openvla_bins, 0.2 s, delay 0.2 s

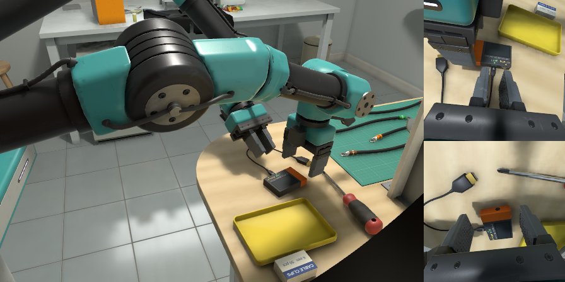R 207 45 779, -6 85 52, 54 46 -70, 74. L 122 18 803, 46 84 -29, -84 30 -45, 19. Camera 514, 0 -84 -55

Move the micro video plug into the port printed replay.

127 136 133 128 126 127 184 133 140 126 128 128 128 53
